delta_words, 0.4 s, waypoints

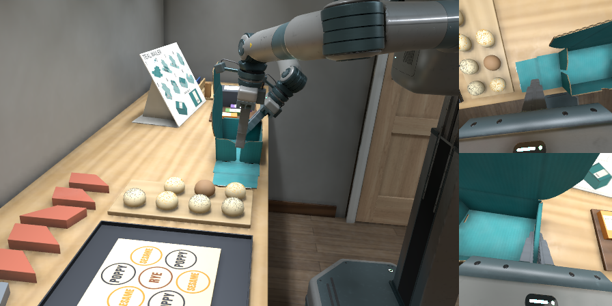R 70 461 1337, -62 79 5, 8 0 100, 9. L 51 382 1025, -8 100 5, 11 -4 99, 0. Base. Camera 489, 2 37 93, 100 -5 0

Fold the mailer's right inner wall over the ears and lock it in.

R right 1 down 18 tipaway 0 close 9 L left 12 down 61 near 73 tipnear 7 cw 3 tipright 8 B500500500
